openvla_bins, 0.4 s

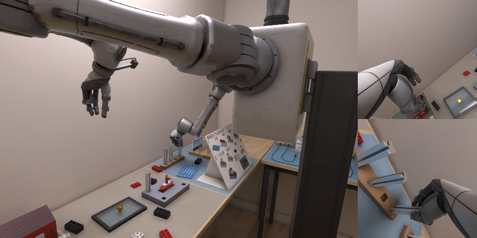R 6 172 1469, 32 69 65, -82 -13 55, 13, tips 16 37 135, 26 66 137, 7 65 138, -11 41 63. L -270 -24 741, -2 98 21, 78 15 -61, 47, tips 13 -19 134, 26 -82 136, 7 -83 136, -11 -43 71. Base. Camera 1387, 2 -98 -21

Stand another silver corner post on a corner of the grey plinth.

129 93 121 128 128 128 0 128 128 128 128 128 128 128 128 128 128 128 128 128 128 128 128 128 128 116 128 128 128 128 128 128 128 128 128 128 128 128 128 128 128
